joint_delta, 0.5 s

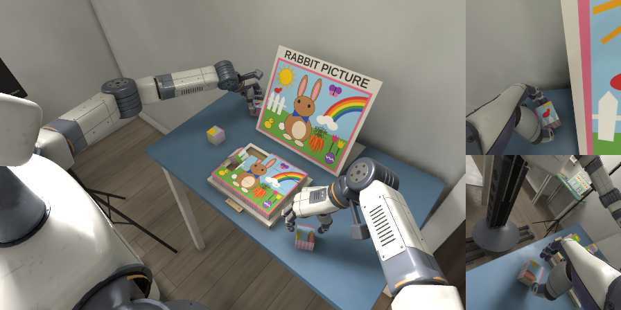R joints 87 56 -95 97 125 -77 -85, 463 -215 924, 0 0 -100, -50 87 0, 54, tips 15 12 124, 23 81 126, 7 81 126, -10 40 66, -22 39 59. L joints 78 28 -83 55 55 -53 68, 789 229 893, 12 -24 -96, -90 -44 0, 54, tips 15 -12 124, 24 -81 126, 6 -81 125, -10 -40 66, -22 -39 60. Torso joints 673. Base. Camera 127 -376 1588, 44 52 -73, 69 -72 -10

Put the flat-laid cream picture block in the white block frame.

R496496499497497500495499t500500500i501500500m500500500r500500500l500500500 L500500500500500500500499t500500500i500500500r500500500l500500500
